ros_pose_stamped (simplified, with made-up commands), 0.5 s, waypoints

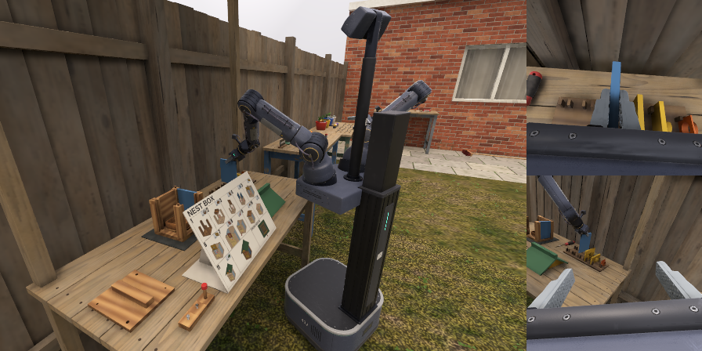R 257 -391 404, 63 77 -7, 74 -58 35, 110. L 611 319 198, 71 32 -63, 41 -91 0, 11. Base. Camera -634 1041 641, 73 -58 -35, -62 -78 0
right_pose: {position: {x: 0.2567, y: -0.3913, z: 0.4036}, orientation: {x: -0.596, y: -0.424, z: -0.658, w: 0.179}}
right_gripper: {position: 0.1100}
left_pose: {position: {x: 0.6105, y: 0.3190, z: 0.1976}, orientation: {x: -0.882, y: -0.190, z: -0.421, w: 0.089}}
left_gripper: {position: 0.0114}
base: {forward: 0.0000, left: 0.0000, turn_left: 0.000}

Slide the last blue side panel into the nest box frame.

right_pose: {position: {x: 0.2568, y: -0.3914, z: 0.4036}, orientation: {x: -0.596, y: -0.425, z: -0.658, w: 0.178}}
left_pose: {position: {x: 0.6277, y: 0.3680, z: 0.2894}, orientation: {x: -0.882, y: -0.194, z: -0.419, w: 0.091}}
left_gripper: {position: 0.0004}
base: {forward: 0.0001, left: -0.0002, turn_left: 0.000}
